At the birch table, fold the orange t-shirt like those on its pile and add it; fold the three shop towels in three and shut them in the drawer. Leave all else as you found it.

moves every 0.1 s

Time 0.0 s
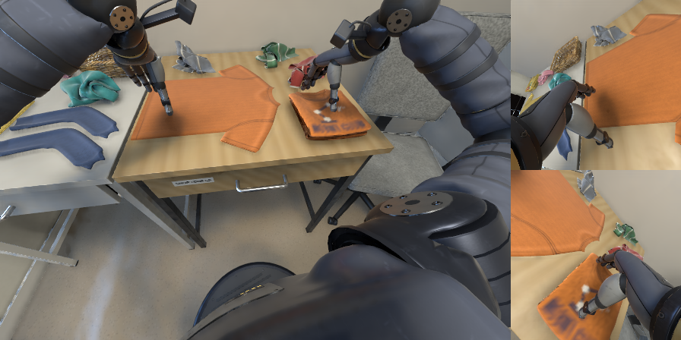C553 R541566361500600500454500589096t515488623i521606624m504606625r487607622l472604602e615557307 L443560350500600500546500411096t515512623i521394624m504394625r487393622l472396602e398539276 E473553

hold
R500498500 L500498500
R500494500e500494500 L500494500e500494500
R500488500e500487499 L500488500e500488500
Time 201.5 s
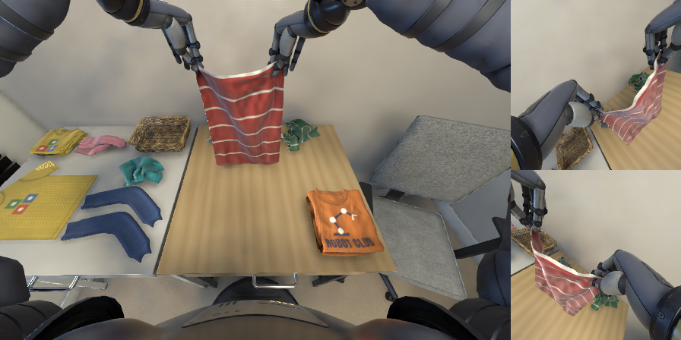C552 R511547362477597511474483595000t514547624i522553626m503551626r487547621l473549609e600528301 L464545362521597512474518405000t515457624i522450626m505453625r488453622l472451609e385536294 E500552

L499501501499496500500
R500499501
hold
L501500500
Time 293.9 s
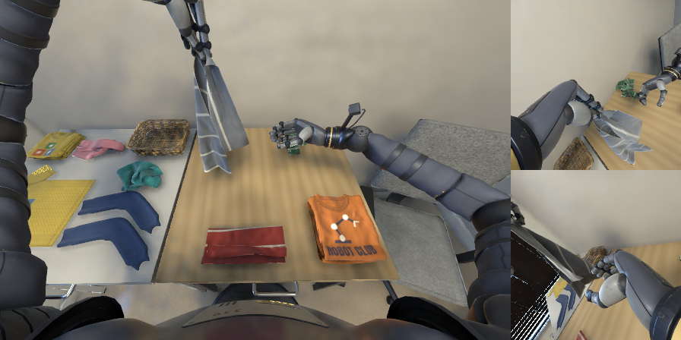C552 R516590349408521465465500594036t515521624i521573625m504572625r487573622l473575609e618581281 L472535353521597508452517414000t513457625i522450626m504449626r487453622l472451610e394543303 E500552

hold
hold
hold
hold
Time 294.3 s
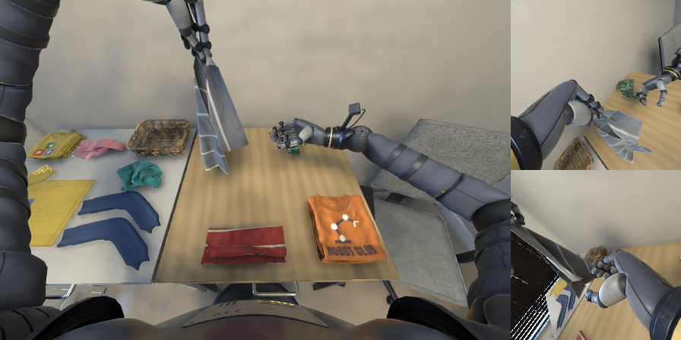C552 R516590349408521465465500594036t515521624i521573625m504572625r487573622l473575609e618581281 L472535353521597508452517414000t513457625i522450626m504449626r487453622l472451610e394543303 E500552

hold
hold
hold
hold
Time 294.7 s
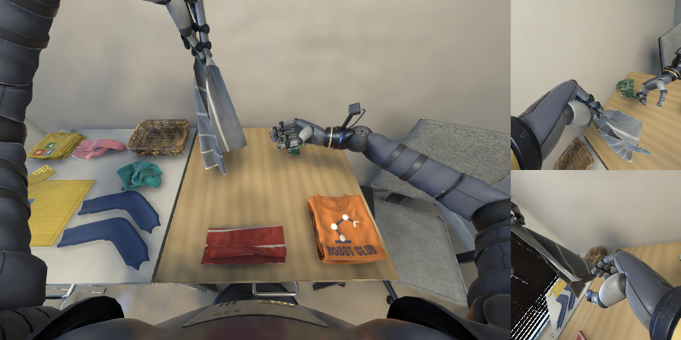C552 R516590349408521465465500594036t515521624i521573625m504572625r487573622l473575609e618581281 L472535353521597508452517414000t513457625i522450626m504449626r487453622l472451610e394543303 E500552

hold
hold
hold
hold
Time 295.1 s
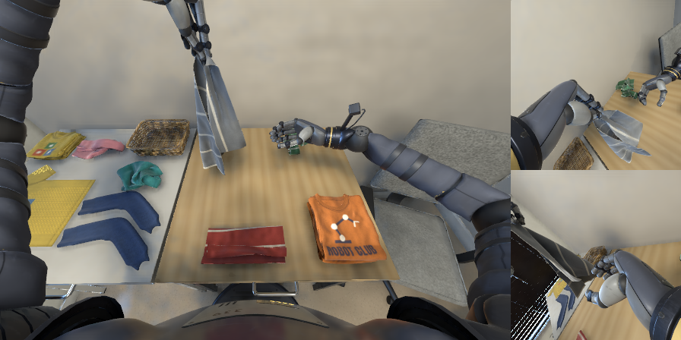C552 R516590349408521465465500594036t515521624i521573625m504572625r487573622l473575609e618581281 L472535353521597508452517414000t513457625i522450626m504449626r487453622l472451610e394543303 E500552

hold
hold
hold
hold
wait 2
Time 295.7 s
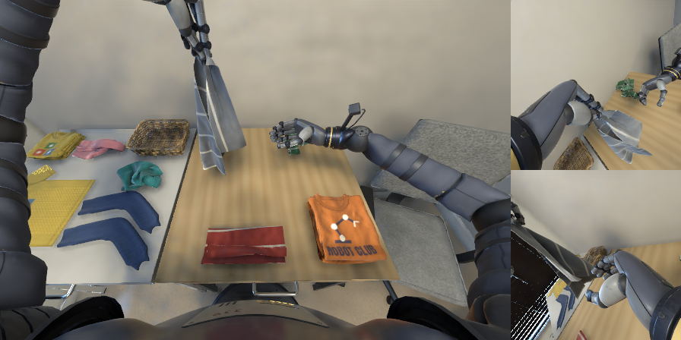C552 R516590349408521465465500594036t515521624i521573625m504572625r487573622l473575609e618581281 L472535353521597508452517414000t513457625i522450626m504449626r487453622l472451610e394543303 E500552

hold
hold
hold
hold
